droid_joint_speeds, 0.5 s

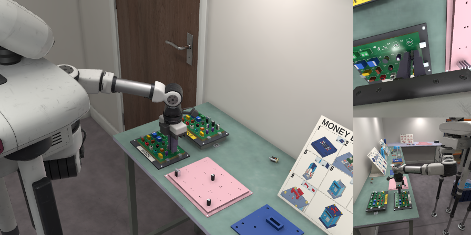R joints -61 98 99 107 85 79 -36, 720 74 39, 0 0 -100, -15 -99 0, 9. Torso joints 601. Base. Camera -142 -839 953, 59 61 -53, 72 -69 1

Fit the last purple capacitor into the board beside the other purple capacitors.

[0.01, -0.02, 0.03, -0.01, 0.03, -0.02, 0.00, 1.00, 0.000, 0.000, 0.000, 0.000]
